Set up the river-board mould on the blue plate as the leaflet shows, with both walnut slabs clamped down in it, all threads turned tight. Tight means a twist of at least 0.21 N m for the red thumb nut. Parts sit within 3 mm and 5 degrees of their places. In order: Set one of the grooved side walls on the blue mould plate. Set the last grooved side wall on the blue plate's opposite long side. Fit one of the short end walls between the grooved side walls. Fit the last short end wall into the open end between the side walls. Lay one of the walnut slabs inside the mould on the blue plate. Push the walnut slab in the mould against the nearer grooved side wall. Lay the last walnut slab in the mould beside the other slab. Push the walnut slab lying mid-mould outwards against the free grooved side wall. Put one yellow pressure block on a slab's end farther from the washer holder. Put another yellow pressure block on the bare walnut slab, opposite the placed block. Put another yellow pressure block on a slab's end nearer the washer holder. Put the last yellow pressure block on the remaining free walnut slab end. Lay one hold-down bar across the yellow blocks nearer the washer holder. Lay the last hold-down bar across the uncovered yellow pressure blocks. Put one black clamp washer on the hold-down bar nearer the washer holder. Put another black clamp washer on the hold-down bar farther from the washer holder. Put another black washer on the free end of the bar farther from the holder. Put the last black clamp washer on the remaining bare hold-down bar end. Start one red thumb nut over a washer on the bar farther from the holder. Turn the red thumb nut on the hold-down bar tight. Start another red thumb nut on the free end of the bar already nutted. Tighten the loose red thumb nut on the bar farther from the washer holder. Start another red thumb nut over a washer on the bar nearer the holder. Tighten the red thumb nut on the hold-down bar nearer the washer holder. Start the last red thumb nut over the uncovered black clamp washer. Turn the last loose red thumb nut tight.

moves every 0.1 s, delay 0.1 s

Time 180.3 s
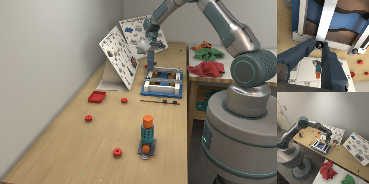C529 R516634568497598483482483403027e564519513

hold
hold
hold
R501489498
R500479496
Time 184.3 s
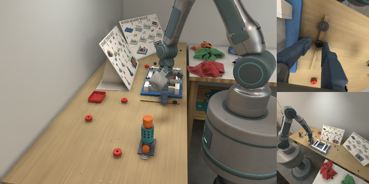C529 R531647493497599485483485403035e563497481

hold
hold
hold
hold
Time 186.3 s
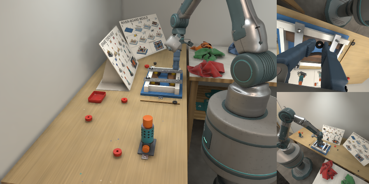C529 R552623548497598482483482403022e584495495

R514502533
R508509519
R504513508
R502510501
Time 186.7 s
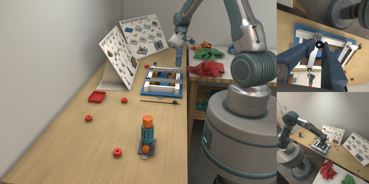C529 R557626561497598483483482403022e586501504

R501503499500501500500
hold
hold
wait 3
R501502499
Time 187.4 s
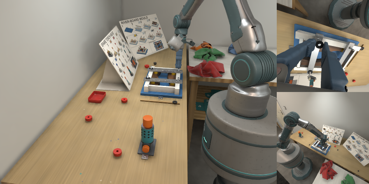C529 R557628561497598483482482403022e585502506

R501505500500499501500
R501506500
R501506499
R501503499
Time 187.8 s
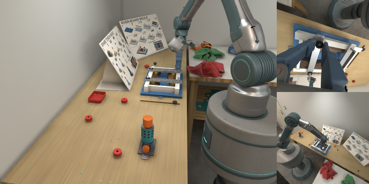C529 R557630561496598483483482403022e585503507

R501500499
hold
hold
R501501499
R501504499
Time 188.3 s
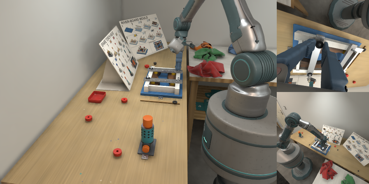C529 R557631561496598483483482403022e585503508

R501506499
R500505499
hold
hold
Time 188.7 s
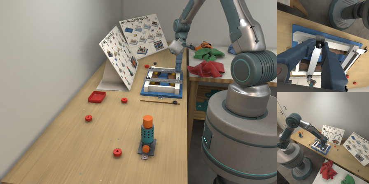C529 R557633561497598483483482403022e585504509

R500501499501500500510
R501501499501500500506
hold
hold
hold
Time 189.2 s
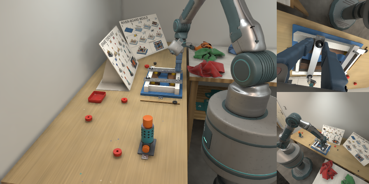C529 R557633561497599483483483403028e584504508

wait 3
R500492497
R500482496
R499472493
R499469488500500500503
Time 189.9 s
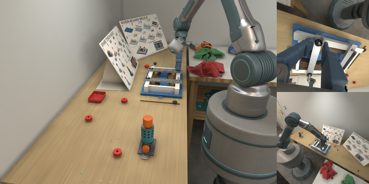C529 R557630561497599483483483403028e585503506

R497477479
R495488468500500500505
R492495458
R490497451
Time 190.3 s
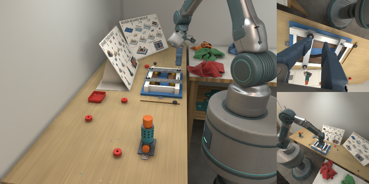C529 R556621552497599484483483403033e587496497

R490499447
R491502447499500500503
R491506448
R490509449
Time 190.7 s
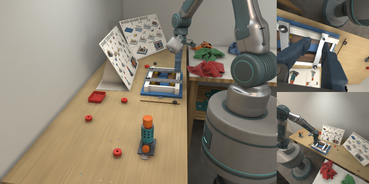C529 R551621530497599484483484403036e586489484

R490512449
R491514449
R491517450
R491518453
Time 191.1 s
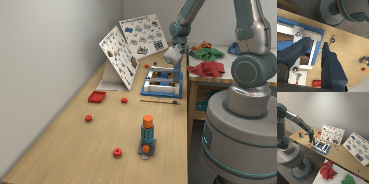C529 R547627508498599484483484403036e584487476

R493517463
R496515473
R498516485
R499517493
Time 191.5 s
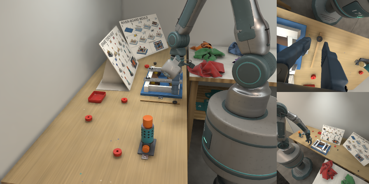C529 R543635492498599484483484403036e578488473

R500511498
hold
R501499499
hold
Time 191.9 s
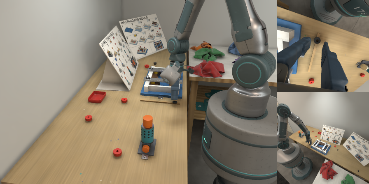C529 R543640490497599483483483403036e574490476

hold
hold
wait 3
R501506499
R501513500
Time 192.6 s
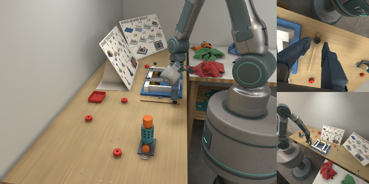C529 R543640490497598483483483403036e574490476

R501516500
R501514500
R501510501
R501506502
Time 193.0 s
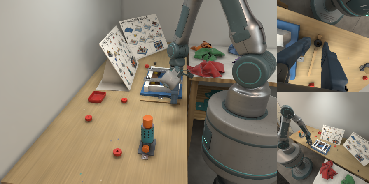C529 R543647490497598483483483403036e569494481

hold
R501500499500500500503
hold
R501500499500500500464
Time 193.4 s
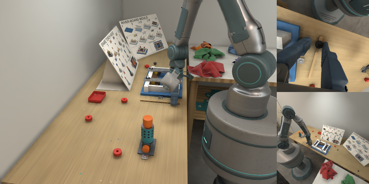C529 R543648491497599483483483403036e568495482

hold
hold
hold
hold
